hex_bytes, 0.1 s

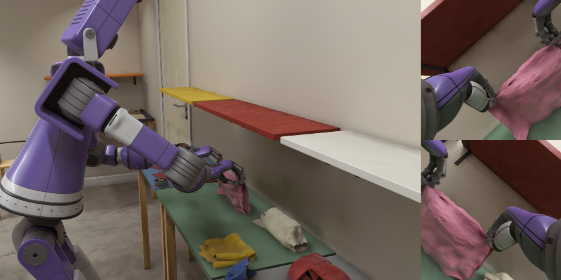R 93 476 1432, 68 69 24, 58 -71 40, 0, tips 16 41 123, 21 56 125, 4 55 124, -13 51 122. L 23 477 1633, 68 69 23, -71 71 -4, 0, tips 16 -42 122, 21 -56 124, 4 -56 124, -13 -53 122. Base. Camera 605, 0 22 98, 100 2 0

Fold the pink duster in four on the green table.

80D7AB8157DD7F57F9FFF80080080080080080080080080080080080080F85A80E8158017FFFFF800800800800800800800800800800800800800800800
